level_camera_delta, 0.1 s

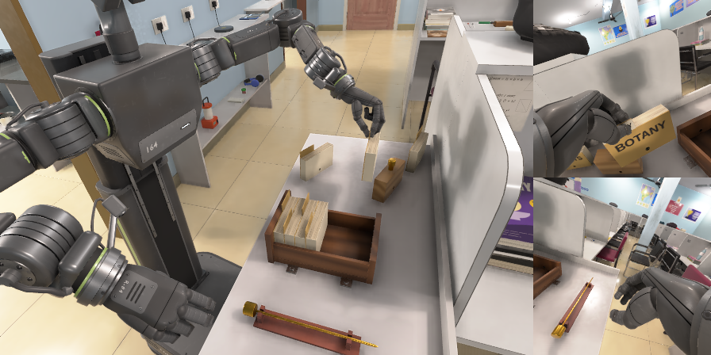R -126 387 244, 30 91 29, 85 -11 -52, 16, tips 13 25 104, 20 54 105, 5 54 105, -8 34 56, -18 33 50. L 213 393 683, 8 88 -48, -92 24 31, 0, tips 13 -36 103, 20 -44 105, 5 -43 104, -9 -36 47, -18 -35 43. Base. Camera 598, -5 59 80, 100 8 0

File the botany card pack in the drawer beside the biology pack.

R500500500500500500501t500500500i500500500m500500500l500500500 L464505444497500501500t505464476i494521488m499516490r500500500l500500500 B500500500
